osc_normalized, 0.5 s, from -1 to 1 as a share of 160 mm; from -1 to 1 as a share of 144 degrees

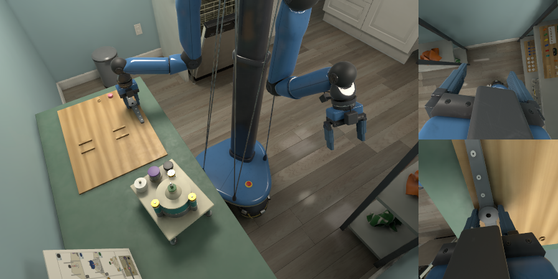R 289 -453 23, 0 0 -100, 86 -52 0, 43. L 254 497 237, 24 40 -88, 66 -73 -15, 94. Base. Camera 936 401 930, -53 -34 -78, -50 87 -4

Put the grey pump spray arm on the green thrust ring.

[0.222, 0.323, 0.234, 0.000, 0.000, 0.004, 0.31, 0.000, 0.000, 0.000, 0.000, 0.000, 0.000, -1.00, 0.000, 0.000, 0.000]
